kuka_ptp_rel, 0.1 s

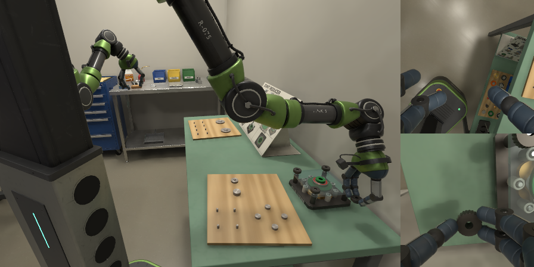R joints 60 22 63 -40 -87 -86, 281 -703 86, 0 0 -100, 87 49 0, 19, tips 0 -18 145, 12 19 147, -12 18 147. L joints 17 5 124 37 -97 127, 512 279 307, 18 3 -98, 66 -75 10, 57, tips 0 31 145, 12 -57 147, -12 -29 147. Torso joints 825. Base. Camera -345 -508 515, 82 40 -41, 42 -91 -3

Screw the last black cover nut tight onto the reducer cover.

R: PTP_REL {A1 -1.33, A2 0.46, A3 -0.47, A4 0.37, A5 1.96, A6 -3.18}
R: GRIP(4.9)
